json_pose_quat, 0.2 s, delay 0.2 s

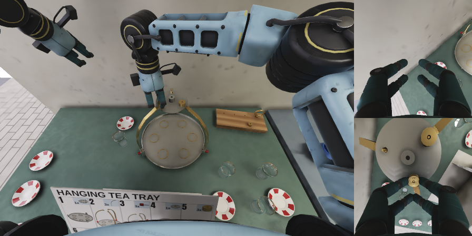R 453 76 300, -1 -1 -100, -94 -33 1, 16, tips 19 -15 130, 19 18 131, -19 5 127, -19 -5 127. L 579 327 409, 64 0 -77, -54 -71 -45, 21, tips 19 18 131, 19 -18 131, -19 -18 131, -19 18 131. Base. Head 0 52. Camera 129 1 632, 61 0 -79, 0 -100 0
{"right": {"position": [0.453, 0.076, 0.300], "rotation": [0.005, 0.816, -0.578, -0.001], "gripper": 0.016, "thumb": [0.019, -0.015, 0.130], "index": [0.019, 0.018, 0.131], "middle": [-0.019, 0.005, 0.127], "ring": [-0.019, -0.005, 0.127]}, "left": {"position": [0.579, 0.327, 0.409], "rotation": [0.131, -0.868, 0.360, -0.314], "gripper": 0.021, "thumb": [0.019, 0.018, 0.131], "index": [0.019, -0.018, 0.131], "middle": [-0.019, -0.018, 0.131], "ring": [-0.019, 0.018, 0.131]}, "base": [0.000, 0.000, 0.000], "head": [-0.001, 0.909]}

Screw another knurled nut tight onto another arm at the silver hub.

{"right": {"position": [0.460, 0.078, 0.300], "rotation": [0.004, 0.693, -0.721, 0.001], "gripper": 0.001, "thumb": [0.019, 0.010, 0.117], "index": [0.019, -0.021, 0.107], "middle": [-0.019, -0.021, 0.108], "ring": [-0.019, 0.021, 0.108]}, "left": {"rotation": [0.131, -0.869, 0.360, -0.315], "thumb": [0.019, 0.019, 0.131], "index": [0.019, -0.019, 0.131], "middle": [-0.019, -0.019, 0.131]}}
